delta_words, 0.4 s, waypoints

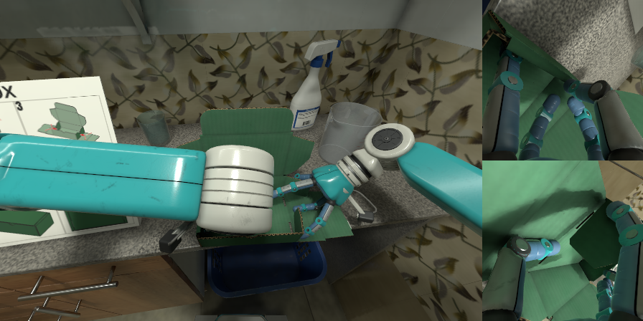R 119 363 216, -70 70 -14, -70 -71 -3, 72, tips 0 -13 121, 64 0 125, 0 73 124, -64 0 123. L -65 312 208, -29 81 51, -96 -24 -15, 11, tips 0 11 124, 65 0 128, 0 -13 123, -17 0 123. Base. Head 0 45. Camera 384, 0 71 71, 100 0 0

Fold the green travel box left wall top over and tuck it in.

R right 1 down 4 near 1 tipaway 0 open 11t500490504i499500500m500500500r500500500 L down 5 away 1 cw 1 close 4t500496498i502500499m500500500r500500500 B500500500 E499500
